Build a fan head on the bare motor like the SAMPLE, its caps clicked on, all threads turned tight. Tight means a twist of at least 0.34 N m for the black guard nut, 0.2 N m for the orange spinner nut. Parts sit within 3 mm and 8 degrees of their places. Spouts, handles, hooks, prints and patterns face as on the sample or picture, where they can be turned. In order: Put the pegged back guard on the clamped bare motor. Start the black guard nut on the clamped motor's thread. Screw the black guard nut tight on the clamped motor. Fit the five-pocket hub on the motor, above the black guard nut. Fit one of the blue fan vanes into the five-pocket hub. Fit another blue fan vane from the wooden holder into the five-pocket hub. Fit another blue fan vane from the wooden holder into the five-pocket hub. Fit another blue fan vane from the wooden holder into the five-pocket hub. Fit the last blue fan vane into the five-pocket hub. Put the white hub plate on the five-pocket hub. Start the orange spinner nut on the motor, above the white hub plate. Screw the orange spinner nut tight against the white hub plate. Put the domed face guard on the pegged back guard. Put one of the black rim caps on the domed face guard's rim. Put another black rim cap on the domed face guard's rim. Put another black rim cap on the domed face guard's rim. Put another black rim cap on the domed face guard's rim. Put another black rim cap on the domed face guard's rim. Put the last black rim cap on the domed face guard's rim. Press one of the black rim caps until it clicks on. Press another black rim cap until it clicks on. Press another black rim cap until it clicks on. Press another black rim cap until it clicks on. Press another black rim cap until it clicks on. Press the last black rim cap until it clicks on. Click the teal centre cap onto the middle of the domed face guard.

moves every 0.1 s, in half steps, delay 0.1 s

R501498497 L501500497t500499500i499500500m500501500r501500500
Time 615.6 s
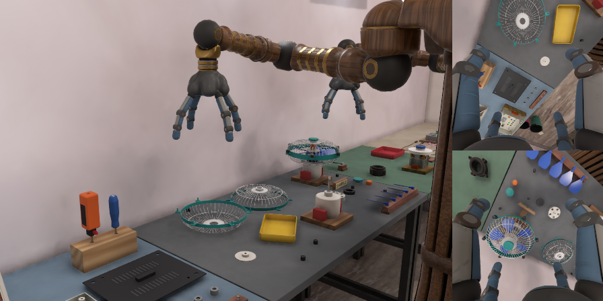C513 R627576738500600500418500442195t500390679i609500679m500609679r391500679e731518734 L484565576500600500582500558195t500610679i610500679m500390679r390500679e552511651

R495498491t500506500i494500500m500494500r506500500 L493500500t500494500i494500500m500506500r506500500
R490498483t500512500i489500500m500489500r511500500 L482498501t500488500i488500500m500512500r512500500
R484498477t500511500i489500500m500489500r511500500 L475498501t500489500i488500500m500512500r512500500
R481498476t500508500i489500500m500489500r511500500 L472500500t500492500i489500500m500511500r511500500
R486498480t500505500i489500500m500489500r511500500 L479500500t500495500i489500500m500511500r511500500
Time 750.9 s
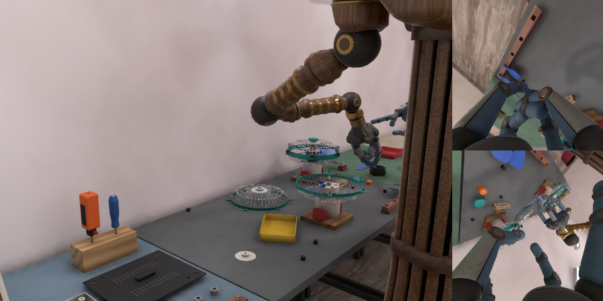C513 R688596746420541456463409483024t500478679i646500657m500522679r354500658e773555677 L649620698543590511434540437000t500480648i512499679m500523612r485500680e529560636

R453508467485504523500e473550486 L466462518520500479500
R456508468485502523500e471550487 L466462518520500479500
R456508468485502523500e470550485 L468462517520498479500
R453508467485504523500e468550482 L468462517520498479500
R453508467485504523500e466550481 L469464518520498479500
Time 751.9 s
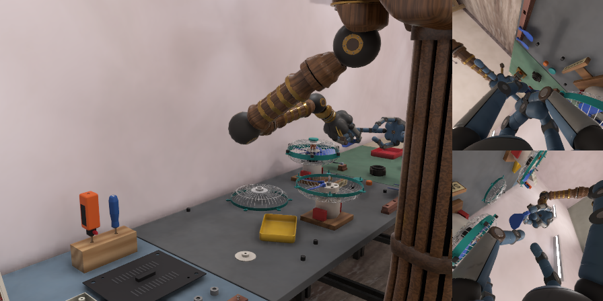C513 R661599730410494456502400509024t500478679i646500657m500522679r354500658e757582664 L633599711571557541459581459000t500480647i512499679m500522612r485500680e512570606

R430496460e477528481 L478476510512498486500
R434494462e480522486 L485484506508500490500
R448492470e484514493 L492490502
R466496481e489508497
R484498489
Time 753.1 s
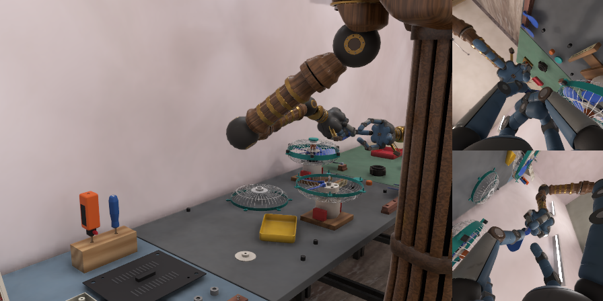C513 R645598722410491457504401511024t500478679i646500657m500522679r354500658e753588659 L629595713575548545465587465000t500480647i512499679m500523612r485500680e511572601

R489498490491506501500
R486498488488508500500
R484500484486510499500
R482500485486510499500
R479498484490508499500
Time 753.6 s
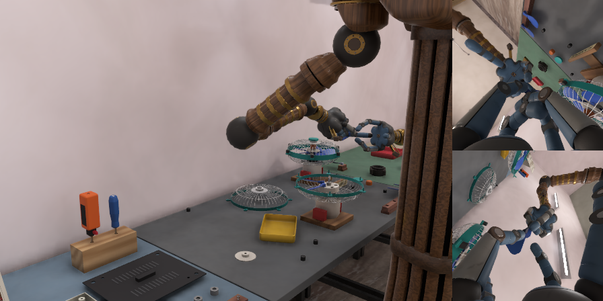C513 R641598720407487465505402521024t500478679i646500657m500522679r354500658e752591653 L629595713575548545465587465000t500480646i512499679m500522612r485500680e511572601

R477496485496506500500e496508486
R480496489
R484496493
R491498493499500498500
hold
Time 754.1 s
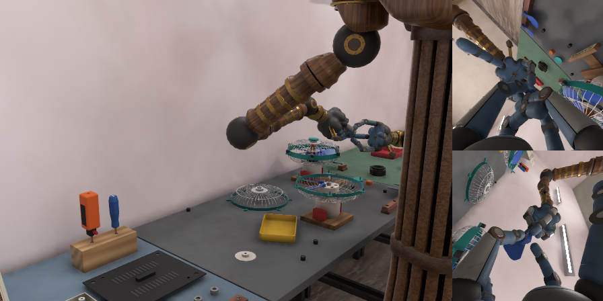C513 R636597718406486468506403524024t500478679i646500657m500522679r354500658e751593648 L629595713575548545465587465000t500480648i512499679m500523611r485500680e511572601

R500498496500500500500
R498498497
Rt500503500m500498500
Rt500505500m500495500
Rt500505500
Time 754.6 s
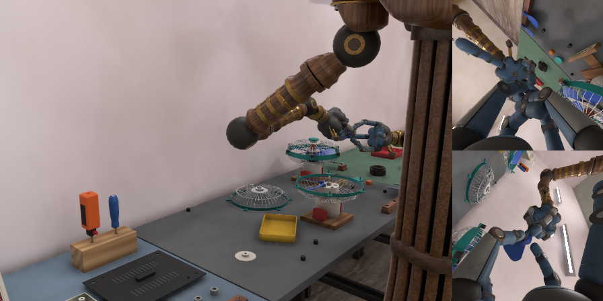C513 R636597718406486468506403525020t500481679i646500657m500521679r354500658e751593648 L629595713575548545465587465000t500480647i512499679m500523612r485500680e511572601

Rt500505500m500495500
Rt500505500m500495500
Rt500505500m500495500
Rt500506500m500495500
Rt500503498m500496498
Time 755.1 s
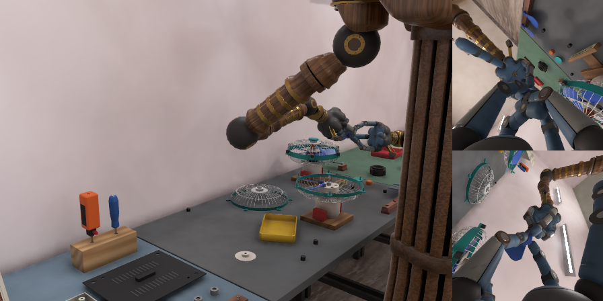C513 R636597718406486468506403524009t500487680i646500657m500515680r354500658e751593648 L629595713575548545465587465000t500480647i512499679m500523611r485500680e511572601

Rt500506496i497500503m500490494r503500502
Rt500509493i494500505m500485490r507500506
Rt500510493i492500506m500485490r508500506
Rt500511494i492500506r508500506
Ri492500506m500486492r508500506
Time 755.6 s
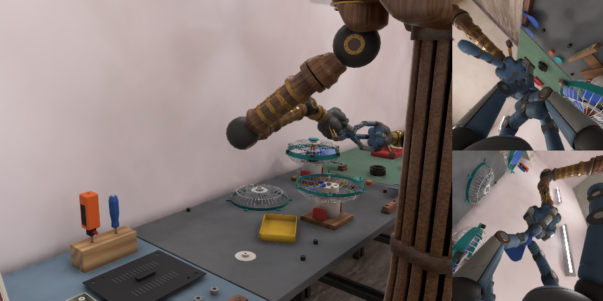C513 R636597717406486468506403524006t500488678i638500664m500514678r363500665e751593648 L629595713575548545465587465000t500480647i512499679m500523611r485500680e511572601

Ri492500505r508500505
Ri492500505r508500505
Ri492500505m500485492r508500505 Li508500501r492500501
Ri493500504r508500505
Ri493500504r509500505 Li508500501r492500501
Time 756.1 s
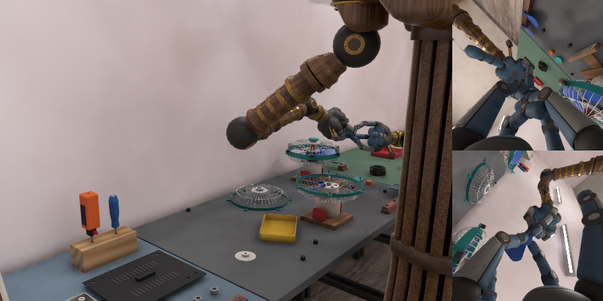C513 R636597718406486468506403524006t500488679i627500671m500514679r374500672e751593648 L629595713575548545465587465000t500480646i515498679m500523612r482500680e511572601

Ri493500504r508500504 Lt500490485i508501500r493500500
Li507501500r497500499
Ri494500503r504500502 Lt500489485i505501500r499500499
Lt500489486i502501500
Lt500489486
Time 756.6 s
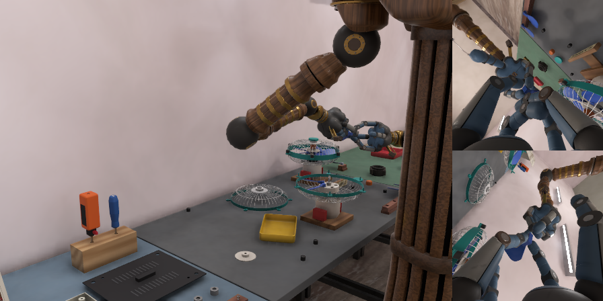C513 R636597718406486468506403524006t500488679i618500676m500514679r383500677e751593648 L629595713575548545465587465000t500480647i525499679m500523611r475500679e511572601

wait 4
L501500497t500489485
L502500496t500489484
Lt500489485
L500498496
Lt500489486
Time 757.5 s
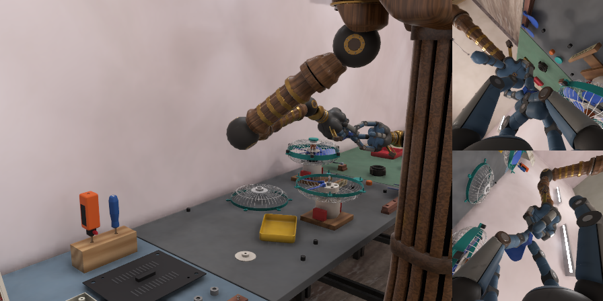C513 R636597718406486468506403524006t500488679i616500676m500514679r384500677e751593648 L630595713575548545465587465000t500480648i525500679m500523611r475500679e511572601

L497496495
L488490491
L474482483
R497498495501502495500 L451470468
R494496490503504489500 L432462456499502503500t500489484
R488494484506508478500 L417466446498504508500
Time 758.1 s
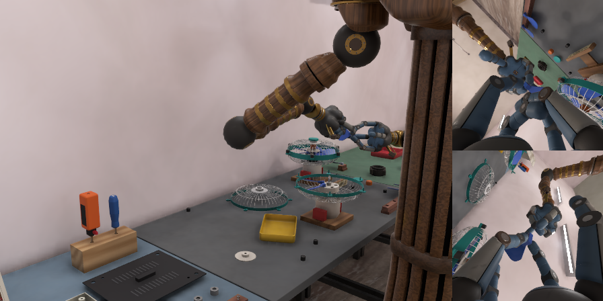C513 R636598718406488469505403524006t500488679i616500676m500514679r384500677e751593648 L624592709575548545465587465000t500480647i525500679m500523611r475500679e507571596

R483494480509510467500 L409478440495508515500e442444448
R480494477509512460500e564448511 L406488439492510518500t500489485e440434454
R480496477509514455500e571434523 L407496441492510521500t500489486e446432455
R479496475510514454500e569424538 L407500441493512523500e451434457
R478494474511514456500e562414554 L407498441493512523500e459434457
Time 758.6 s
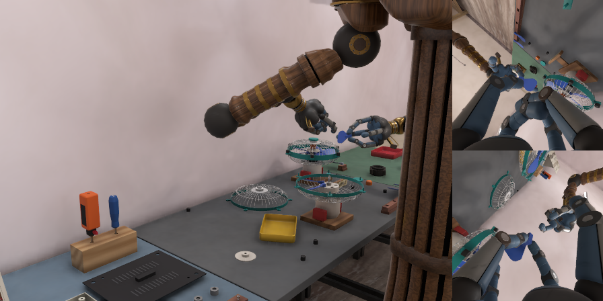C513 R631598713404519478477405519006t500488679i616500676m500514679r384500677e765582648 L599587694570560539452580464000t500480648i525500679m500523611r475500679e492557581

R478494474510514457500 L409498444493512523500e465438460
R478494474510514457500 L415498446493512523500e469440463
R477494476511512459500e511416591 L417500446492510521500t500489484e472442463
R477492476510512462500 L416500447492510521500e476444463
R475494473509514460500 L412500445493510523500e479444461
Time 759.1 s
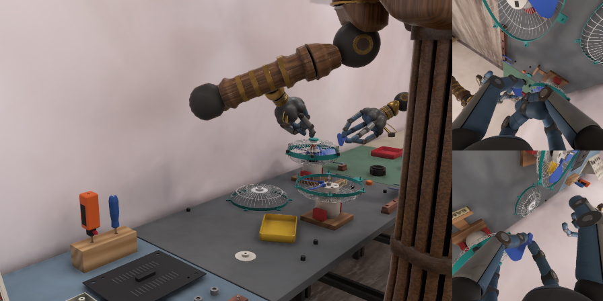C513 R625598707418557493443420516006t500488679i616500676m500514679r384500677e777558667 L575588679559575529433566465000t500480647i525500679m500523611r475500679e483541568

R474496471510514457500 L410498442493510523500t500489485e480438458
R471498466511514456500 L410498442493512523500t500489486
R467502456511514459500e392512596 L410500442491512524500
R465506444508512463500e377530584 L411500443491510524500
R466508434507512468500 L414500444493510523500
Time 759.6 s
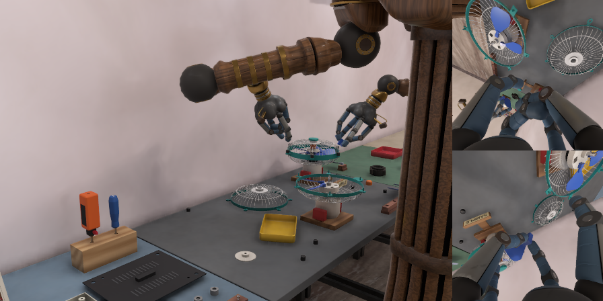C513 R618599698448585509417448519006t500488679i616500676m500514679r384500677e754555695 L548588663543589518417546469000t500480649i525500679m500523610r475500679e478523552

R466510427507510473500 L419500445494510522500e496452461
R468512421505508474500 L423500448493510520500t500489485e497452467
R468514421505506476500 L424500450492510521500t500489485e497452472
R468514421506506478500 L422500451492508521500
R468514421505506476500 L424498450494508522500
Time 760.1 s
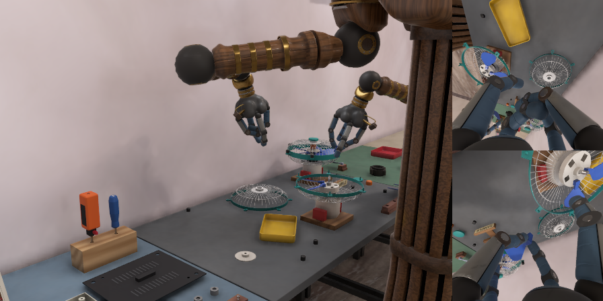C513 R609602679471594518408467523006t500488679i616500676m500514679r384500677e717561710 L525589648526596509407527475000t500480648i525500679m500523611r475500679e478511541

R468514421503506477500 L424498450494508522500t500489485
R468514421504506479500 L426500449493510520500e504458472
R469516423505506481500e362518482 L429500454493508520500
R471522422505506481500e362492490 L438498458494508517500
R472532428503506482500e370464500 L446498464496506516500
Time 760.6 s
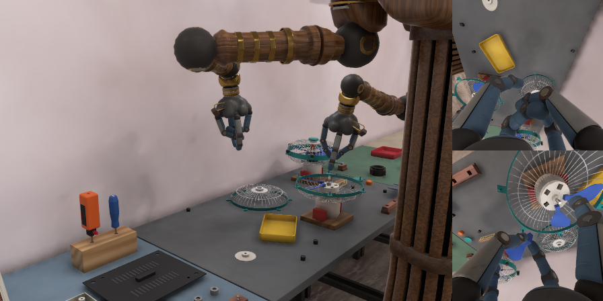C513 R600607658491597523405485528006t500488679i616500676m500514679r384500677e677566708 L503590635508600503402509481000t500480648i525500679m500523611r475500679e479502531

R478548439502504487500e398456504 L460498472496504514500t500489485
R487556454500502493500e431458506 L475498482498504508500t500489485
R495548473e459460510 L493498492498502504500
R499532487e478466513
Re493482509 Lt500489486
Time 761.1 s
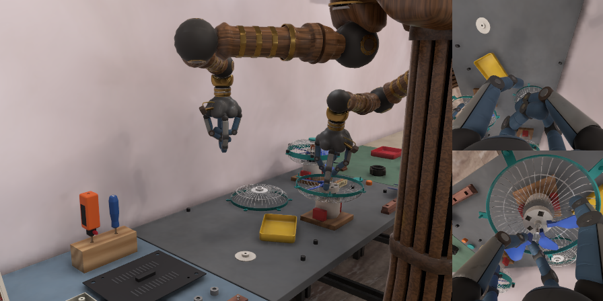C513 R595619645501597526405493531006t500488679i616500676m500514679r384500677e658555709 L494590630501600500401501485000t500480648i525500679m500523610r475500679e480499529

R503502498 Lt500489485
hold
hold
hold
Lt500489485
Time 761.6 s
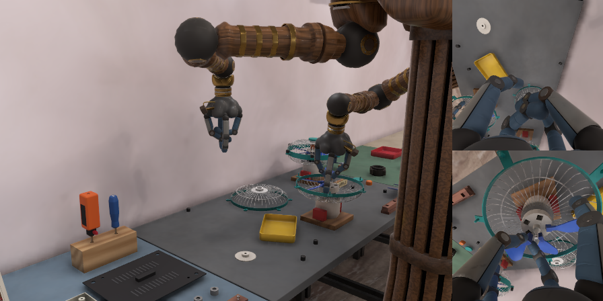C513 R595620645501597525405493531006t500488679i616500676m500514679r384500677e658555710 L494590630501600500401501485000t500480647i525500679m500523611r475500679e480498529

R505500501 L504498502t500489485
Rm501484491 L506498503
Lt500489485
Lt500489486
hold
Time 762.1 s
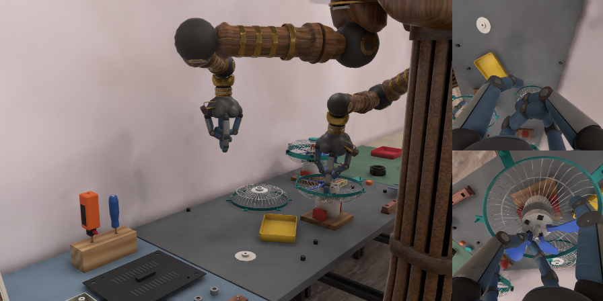C513 R595620645501597524405493531006t500488679i616500676m500514679r384500677e659555710 L495590630501600500401501485000t500480649i525500679m500523610r475500679e480499529

hold
Lt500489484
R503498501
Lt500489485
Lt500489485
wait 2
R503500498500504496500e489492502 Lt500489486
R503500498498506492500e480482502 Lt500489485
R502502499498506492500e479478503
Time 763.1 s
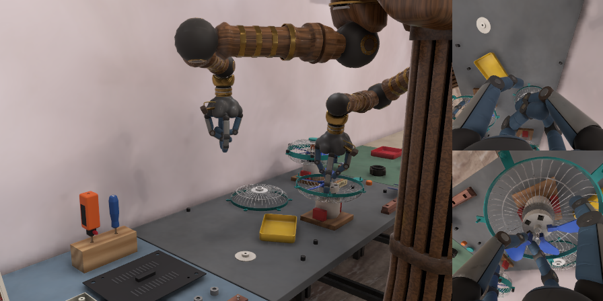C513 R596620645504597524406496533006t500488679i616500676m500514679r384500677e657553710 L495590630501600500401501485000t500480649i525500679m500524610r475500679e480499529

R502508499499506494500e480482502
R502512499500504496500e486484504
R503510501e489482504 Lt500489485
R503506501e493486504 Lt500489485
hold
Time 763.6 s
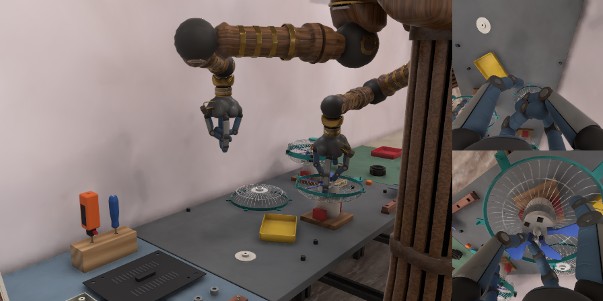C513 R596623645508597523407499536006t500488679i616500676m500514679r384500677e653548711 L495590630501600500401501485000t500480647i525500679m500523610r475500679e480499529

R503502498
Lt500489486
hold
R503508498e497492502
R503514498500498500500e491484505 Lt500489484
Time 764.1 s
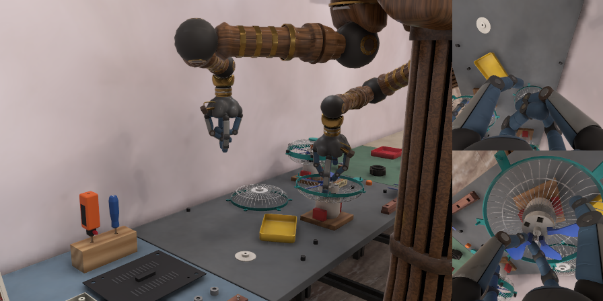C513 R596623645508597523407499536006t500488679i616500676m500514679r384500677e653548711 L495590630501600500401501485000t500480649i525500679m500524610r475500679e480499529

Re493488504
R502510499 Lt500489485
Lt500489485
hold
hold
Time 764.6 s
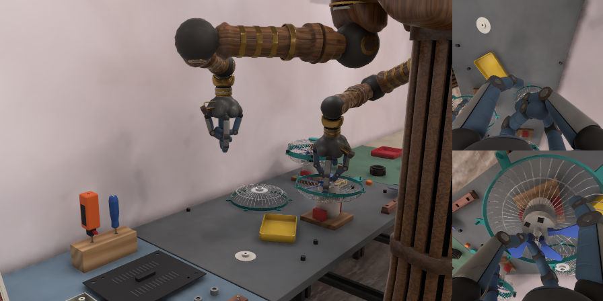C513 R596623646508597523406499535006t500488679i616500676m499514678r384500677e652545712 L495590630501600500401501485000t500480647i525500679m500523610r475500679e480499529

R503500498e497490502 Lt500489486
R503492498e490476506 Lt500489485
R502486499e486468508
R503480498m499485491e488468507
R503484498e493480504
